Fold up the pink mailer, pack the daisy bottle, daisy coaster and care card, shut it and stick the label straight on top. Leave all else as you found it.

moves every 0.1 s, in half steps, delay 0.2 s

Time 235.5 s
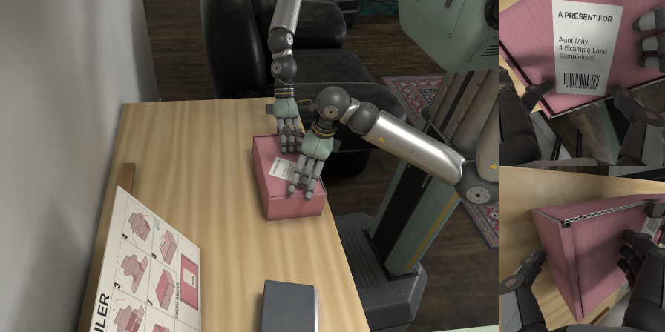C546 R533696465506581442515442420104t500439645i523561646m500561646r477561646e542594567 L547687428489599501533503594080t500550645i523401632m500452646r477400631e630647385

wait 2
Rr500490502 L501508499500500500500t500499500i500496497m500501501r500498498
L501510499t500496500m500505499
Ri500494501 L501514499500500500500t500492495m500508494
L501516499t500489491m500512490
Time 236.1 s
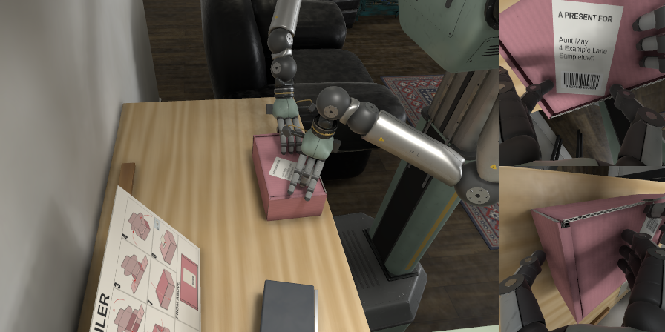C546 R534696465506581442515441420104t500438645i523560647m500560647r477560647e542594567 L547687428489599500533503594080t500550645i523401632m500452646r477400631e629647384

Lt500488489m500512486
Lt500486488m500505494
Lt500494496m500504494
Lt500498499
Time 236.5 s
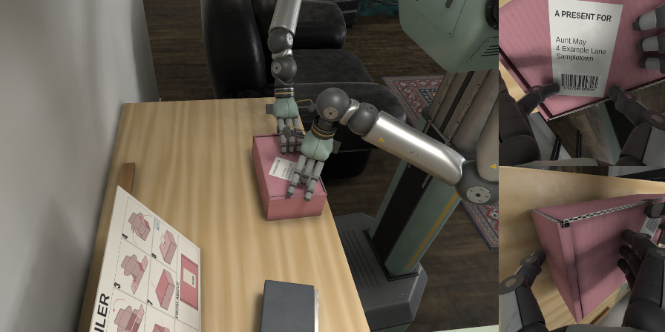C546 R534696465506581442515441420104t500438645i523560647m500560647r477560646e542594567 L547689429489599501533502594061t500543638i523398629m500465637r477400632e630647385

Lt500501501
Ri500495501 Lt500500499
Lt500498497
Lt500497497
